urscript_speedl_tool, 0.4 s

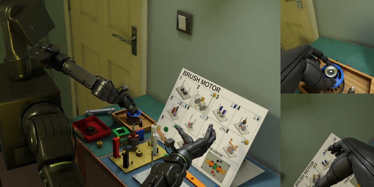R 167 634 1020, -2 -16 99, 100 -1 2, 81, tips 13 -10 103, 18 89 104, 3 90 105, -11 90 102, -24 88 86. L -28 816 1460, 57 82 -4, -7 0 -100, 17, tips 9 -20 104, 17 -61 106, 6 -38 52, -9 -36 47, -18 -35 43. Base. Camera 884, 0 45 89, 100 0 0

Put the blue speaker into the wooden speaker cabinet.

speedl(in_tool([0.000, 0.000, 0.000, 0.00, 0.00, 0.00]), a=5) # right
rq_move(0) # right
set_thumb([0.000, 0.000, 0.000]) # right
set_index([0.000, 0.000, 0.000]) # right
set_middle([0.000, 0.000, 0.000]) # right
set_ring([0.000, 0.000, 0.000]) # right
set_little([0.000, 0.000, 0.000]) # right
speedl(in_tool([-0.036, 0.002, 0.052, 0.00, 0.00, 0.00]), a=5) # left
rq_move(247) # left
set_thumb([0.005, 0.001, 0.002]) # left
set_index([0.000, 0.000, 0.000]) # left
set_middle([0.000, 0.000, 0.000]) # left
set_ring([0.000, 0.000, 0.000]) # left
set_little([0.000, 0.000, 0.000]) # left
set_base([0.000, 0.000, 0.000])
